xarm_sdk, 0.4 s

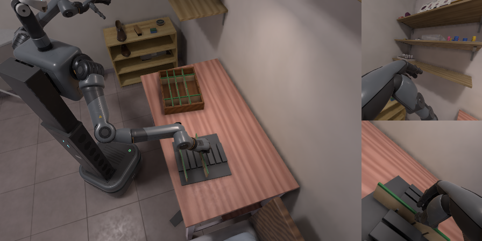R 104 -781 100, 3 -6 -100, 66 -75 6, 13, tips 17 32 124, 25 61 125, 6 61 125, -13 40 67. L 556 65 498, 40 -74 -54, -90 -21 -38, 96, tips 17 13 122, 29 -106 123, 6 -107 125, -18 -107 121. Base. Camera -440 -927 1187, 51 26 -82, 43 -90 -2
right.set_servo_cartesian([104.1, -781.3, 100.1, 176.3, 0.9, 41.0])
right.set_gripper_position(111)
right.move_thumb(16.8, 32.2, 123.8)
right.move_index(24.8, 61.5, 124.8)
right.move_middle(5.6, 61.2, 124.7)
right.move_ring(-13.1, 40.5, 66.8)
left.set_servo_cartesian([555.8, 64.5, 498.3, -145.0, -48.6, -104.4])
left.set_gripper_position(850)
left.move_thumb(16.8, 12.6, 122.0)
left.move_index(29.1, -106.0, 123.5)
left.move_middle(5.6, -106.9, 124.6)
left.move_ring(-18.0, -107.0, 121.0)
base.move(0.0, 0.0, 0.0)

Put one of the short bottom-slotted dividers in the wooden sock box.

right.set_servo_cartesian([103.3, -779.0, 81.6, 176.8, 0.8, 41.9])
right.set_gripper_position(110)
right.move_thumb(16.9, 32.3, 123.8)
right.move_index(24.5, 61.5, 124.8)
right.move_middle(5.6, 61.0, 124.6)
right.move_ring(-13.1, 40.5, 66.9)
left.set_servo_cartesian([555.8, 64.6, 498.3, -145.0, -48.6, -104.4])
